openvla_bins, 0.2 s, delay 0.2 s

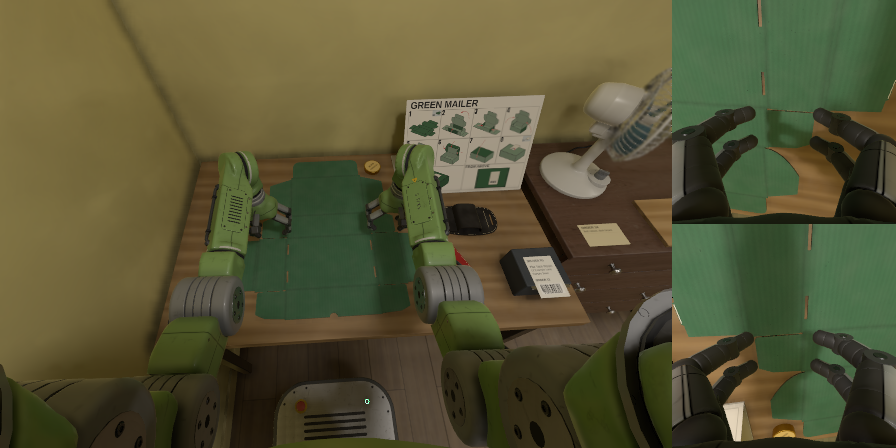R 148 -3 879, -12 55 83, -99 -2 -14, 62, tips 18 -40 140, 18 39 140, -18 39 140, -18 -40 140. L -187 14 867, 12 54 84, -99 11 7, 61, tips 18 38 140, 18 -38 140, -18 -38 140, -18 39 140. Base. Camera 797, 0 -55 -84

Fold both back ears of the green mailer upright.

128 128 127 128 128 128 127 128 128 128 128 128 128 128 128 128 128 128 128 128 128 128 128 128 128 123 128 128 128 128 128 128 128 128 128 128 128 128 128 128 128
